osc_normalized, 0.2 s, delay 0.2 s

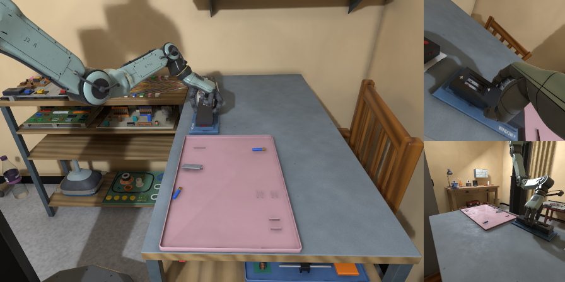R 629 409 848, 2 1 -100, 97 -26 2, 55, tips 20 17 148, 31 91 150, 8 91 149, -13 52 68. Camera 433 -659 1359, 17 84 -52, 98 -22 -3

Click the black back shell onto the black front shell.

[0.004, 0.002, -0.023, 0.000, 0.000, 0.000, 0.30, 0.000, 0.000, 0.000, 0.000, 0.000, 0.000, 0.000, 0.000, 0.000, 0.000, 0.000, 0.000]
